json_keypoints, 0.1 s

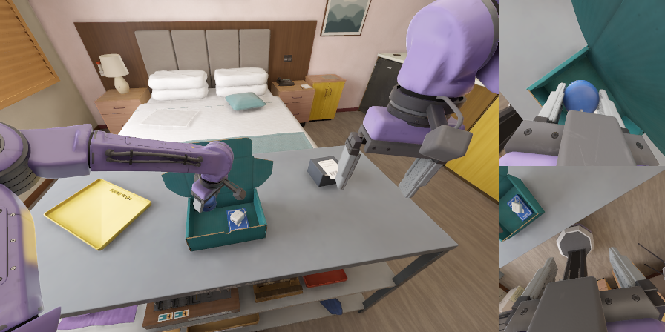R 396 -151 1195, 0 0 -100, 0 -100 0, 94. L 497 220 951, 14 31 -94, 91 -40 0, 57. Base. Camera 134 15 1422, 76 14 -64, 18 -98 0
{"right": {"points": [395.8, -151.3, 1315.0, 395.7, -94.2, 1195.0, 395.7, -208.2, 1194.9]}, "left": {"points": [480.3, 182.7, 1063.7, 532.3, 204.5, 951.0, 462.0, 235.6, 950.8]}, "base": [0.0, 0.0, 0.000]}

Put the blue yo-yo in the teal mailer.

{"right": {"points": [395.8, -151.2, 1314.9, 395.7, -94.1, 1195.0, 395.7, -208.1, 1194.9]}, "left": {"points": [480.4, 182.7, 1030.6, 531.3, 205.0, 917.9, 463.2, 235.1, 917.7]}, "base": [0.1, 0.0, 0.000]}
